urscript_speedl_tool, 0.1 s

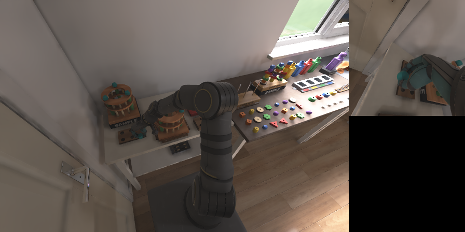R -179 641 406, 0 100 0, -100 0 0, 20, tips 13 22 104, 20 55 106, 5 55 105. Base. Camera 742, 0 76 64, 100 0 0

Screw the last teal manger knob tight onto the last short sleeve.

speedl(in_tool([-0.055, -0.077, -0.105, -0.01, -0.01, -0.65]), a=5)
rq_move(238)
set_thumb([0.000, 0.000, 0.000])
set_index([0.000, 0.000, 0.000])
set_middle([0.000, 0.000, 0.000])
set_base([0.000, 0.000, 0.00])
